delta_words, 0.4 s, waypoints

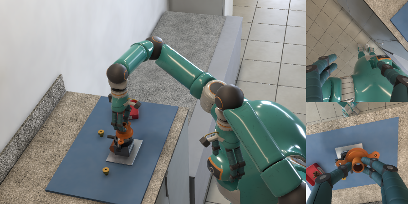R -182 1172 1352, 0 100 -1, -40 -1 -91, 17, tips 0 -17 145, 12 18 146, -12 16 146. L 147 988 952, -1 100 0, -40 0 92, 92, tips 0 55 145, 12 -54 147, -12 -54 147. Base. Camera 2288, -4 62 78, 100 6 0

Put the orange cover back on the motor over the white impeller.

R left 21 down 11 away 50 cw 1 close 15t500509497i500491497m500493498 L right 0 open 1t500500500i500500500m500500500 B500500500
